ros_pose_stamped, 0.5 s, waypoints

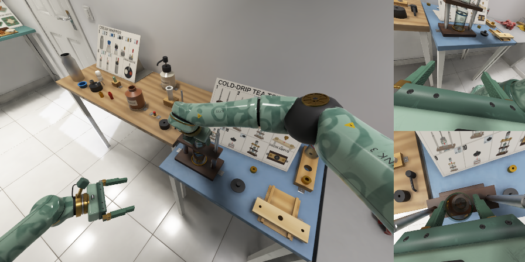R 534 6 160, 37 -21 -91, -50 -86 -1, 63. L 349 266 56, 44 -79 -42, -86 -50 5, 110. Base. Head 2 48. Camera 123 3 660, 67 2 -74, 4 -100 0
right_pose: {position: {x: 0.5342, y: 0.0064, z: 0.1602}, orientation: {x: 0.942, y: -0.255, z: 0.211, w: 0.054}}
right_gripper: {position: 0.0626}
left_pose: {position: {x: 0.3494, y: 0.2664, z: 0.0564}, orientation: {x: 0.737, y: -0.411, z: 0.455, w: 0.285}}
left_gripper: {position: 0.1100}
base: {forward: 0.0000, left: 0.0000, turn_left: 0.000}
head: {pan: 0.037, tilt: 0.837}

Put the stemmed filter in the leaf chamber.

right_pose: {position: {x: 0.5158, y: 0.0169, z: 0.1734}, orientation: {x: 0.943, y: -0.254, z: 0.210, w: 0.051}}
right_gripper: {position: 0.0630}
left_pose: {position: {x: 0.3496, y: 0.2658, z: 0.0560}, orientation: {x: 0.737, y: -0.411, z: 0.455, w: 0.285}}
base: {forward: -0.0001, left: 0.0001, turn_left: -0.001}
head: {pan: 0.035, tilt: 0.836}
